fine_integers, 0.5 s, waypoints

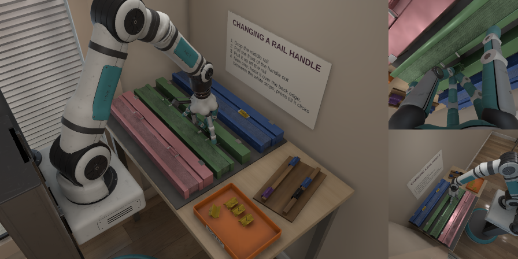R 545 127 57, 8 1 -100, 100 1 8, 1, tips 0 -8 147, 95 -31 143, 6 7 147, -5 6 149, -89 -29 145. Base. Camera -37 -654 942, 41 60 -68, 81 -58 -3
54489,12736,5669,21731,21882,991,108,0,-837,14674,9477,-3072,14332,622,688,14695,-546,583,14906,-8945,-2910,14530,0,0,0

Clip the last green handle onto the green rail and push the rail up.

54475,12531,4879,21705,21916,976,0,0,418,13916,9965,-3245,13957,-328,-321,13830,267,-808,14003,-8928,-2912,14539,-14,-1,-1
